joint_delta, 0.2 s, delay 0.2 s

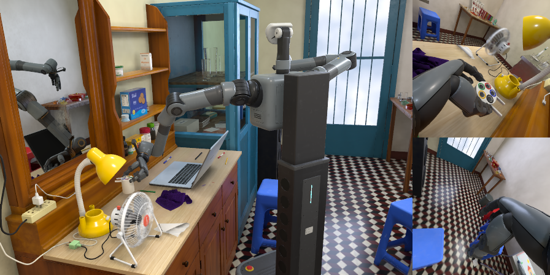R joints 91 110 -85 135 76 -104 122, 447 -424 408, -1 -1 -100, 15 -99 0, 52, tips 16 -1 124, 28 93 125, 6 43 74, -13 41 66. L joints 50 76 -105 71 79 -93 -120, 291 710 119, -25 86 -45, 93 35 14, 32, tips 15 -11 124, 26 -76 125, 6 -44 64, -13 -42 57. Torso joints 717. Base. Camera -1214 1061 741, 86 -44 -28, -46 -89 -3

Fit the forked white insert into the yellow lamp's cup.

R500500500499500501499501t500500500i500500500m500500500r500500499 L525801534793499579466485t503483498i499517497m500500500r500500501 B500500500
